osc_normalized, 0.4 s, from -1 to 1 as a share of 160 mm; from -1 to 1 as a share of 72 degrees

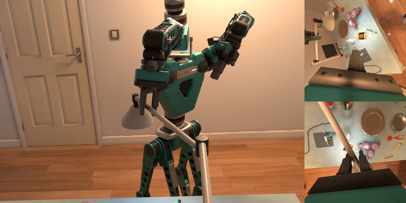R 420 -555 1277, 9 -29 -95, -58 -79 19, 25. L 389 -177 1290, -4 -67 -74, 2 74 -67, 0. Camera 1041 -1103 1633, -69 63 -37, 69 72 -5

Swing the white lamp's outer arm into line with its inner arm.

[0.093, 0.273, -0.002, 0.009, -0.028, -0.228, 0.99, 0.114, -0.207, -0.163, -0.123, 0.002, -0.002, 0.99]
